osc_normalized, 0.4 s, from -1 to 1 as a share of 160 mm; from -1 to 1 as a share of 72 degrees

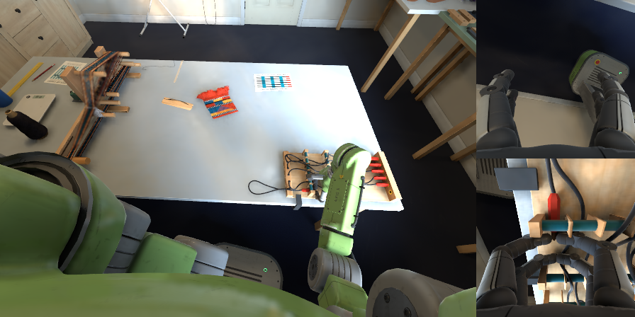R 445 -236 749, 0 0 -100, 98 21 0, 5, tips 18 -12 131, 18 9 131, -18 7 132, -18 -5 133. L 94 498 821, 0 0 -100, 37 -93 0, 126, tips 18 74 147, 18 -74 147, -18 -74 147, -18 74 147. Base. Camera 97 17 1478, 50 12 -86, 23 -97 0

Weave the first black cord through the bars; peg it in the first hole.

[0.000, 0.000, 0.000, 0.000, 0.000, 0.000, 1.00, 0.000, 0.029, -0.016, 0.000, -0.037, -0.021, 0.000, -0.011, -0.024, 0.000, 0.023, -0.020, 0.000, 0.000, 0.000, 0.000, 0.000, 0.000, -1.00, 0.000, 0.000, 0.000, 0.000, 0.000, 0.000, 0.000, 0.000, 0.000, 0.000, 0.000, 0.000, 0.000, 0.000, 0.000]
